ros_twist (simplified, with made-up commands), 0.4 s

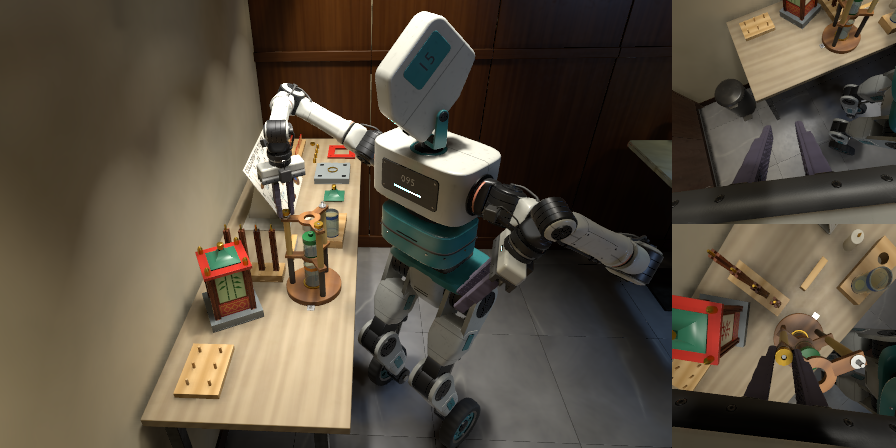R 375 -277 300, -1 -2 -100, -96 27 1, 26. L 361 350 368, 25 -43 -87, -86 -50 0, 36. Base. Camera 1027 742 1060, -53 -64 -56, -76 65 -3

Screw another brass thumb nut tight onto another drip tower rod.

right_twist: {linear: {x: 0.000, y: 0.000, z: 0.000}, angular: {x: 0.00, y: 0.00, z: -0.02}}
right_gripper: {position: 0.036}
left_twist: {linear: {x: 0.000, y: 0.000, z: 0.000}, angular: {x: 0.00, y: 0.00, z: 0.00}}
left_gripper: {position: 0.036}
cmd_vel: {linear: {x: 0.000, y: 0.000}, angular: {z: 0.000}}
